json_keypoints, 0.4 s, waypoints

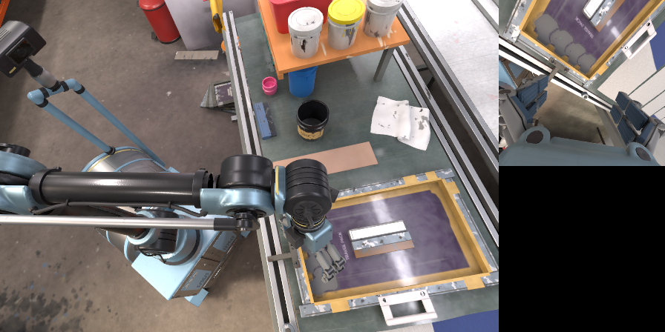R 716 214 221, 22 -21 -95, 92 -28 27, 120. Camera 723 134 893, -35 25 -90, 80 58 -15
{"arm": {"points": [690.3, 239.5, 335.5, 652.0, 233.3, 202.2, 780.7, 194.1, 240.3]}}

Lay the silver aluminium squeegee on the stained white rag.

{"arm": {"points": [765.5, 297.1, 243.9, 736.0, 341.0, 115.5, 851.8, 266.4, 139.6]}}
